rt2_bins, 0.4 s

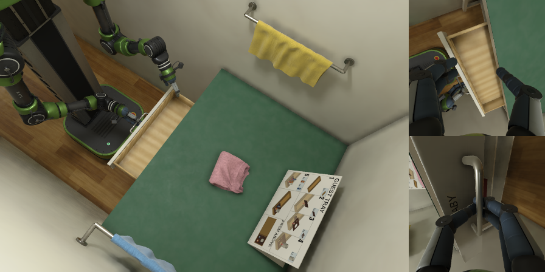R 388 1 714, 86 11 -50, -50 -6 -86, 0, tips 0 -1 142, 12 3 144, -12 3 145. L 488 187 942, 21 0 -98, 89 -40 19, 70, tips 0 45 145, 12 -43 147, -12 -42 147. Base. Camera 904 -353 2170, -12 32 -94, 83 55 9

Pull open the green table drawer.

0 112 128 128 128 128 128 255 128 128 128 128 128 128 128 128 128 128 128 128 128 128 128 112 128 128 128 128 128 128 128 128 128 128 128 128
